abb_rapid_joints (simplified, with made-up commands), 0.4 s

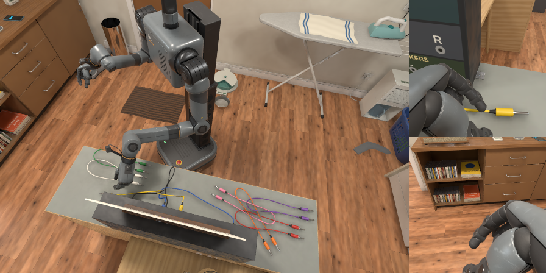R joints -6 21 -19 135 -14 -96 104, 484 -254 169, 46 30 -83, 32 -93 -16, 11, tips 17 27 124, 25 65 125, 6 44 75, -13 40 67. L joints -2 16 -11 108 -15 -74 103, 561 321 67, 49 -26 -83, -27 -95 14, 12, tips 16 -27 124, 25 -66 125, 6 -44 75, -13 -41 67. Torso joints 714. Base. Camera 456 823 1076, -32 -41 -85, -83 56 5
T_ROB_R: MoveAbsJ [-6.1,20.9,-19.4,134.6,-14.4,-96.0,104.1], v10, fine, tool0;
T_ROB_R: g_MoveTo 11.4;
T_ROB_R: Set_thumb [17.1,26.8,123.7];
T_ROB_R: Set_index [25.2,65.4,124.8];
T_ROB_R: Set_middle [5.6,43.9,74.6];
T_ROB_R: Set_ring [-13.1,40.2,66.7];
T_ROB_L: MoveAbsJ [-2.3,15.9,-10.6,108.3,-15.3,-74.1,102.9], v10, fine, tool0;
T_ROB_L: g_MoveTo 11.5;
T_ROB_L: Set_thumb [16.5,-26.8,123.7];
T_ROB_L: Set_index [25.2,-65.7,124.8];
T_ROB_L: Set_middle [5.6,-44.0,74.6];
T_ROB_L: Set_ring [-13.1,-40.6,66.8];
Set_torso [713.6];
Set_base [0.0,0.0,0.0];

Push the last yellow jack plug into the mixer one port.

T_ROB_R: MoveAbsJ [-6.1,20.9,-19.4,134.7,-14.4,-96.1,104.1], v10, fine, tool0;
T_ROB_R: g_MoveTo 11.1;
T_ROB_R: Set_thumb [17.0,26.5,123.8];
T_ROB_R: Set_index [25.4,65.3,124.8];
T_ROB_R: Set_middle [5.6,43.8,74.1];
T_ROB_R: Set_ring [-13.2,40.0,66.6];
T_ROB_L: MoveAbsJ [1.9,18.3,-9.5,100.1,-11.3,-67.8,101.3], v150, fine, tool0;
T_ROB_L: Set_thumb [17.0,-27.6,123.9];
T_ROB_L: Set_index [25.0,-66.3,124.9];
T_ROB_L: Set_middle [5.6,-44.1,74.3];
T_ROB_L: Set_ring [-13.2,-40.6,66.9];
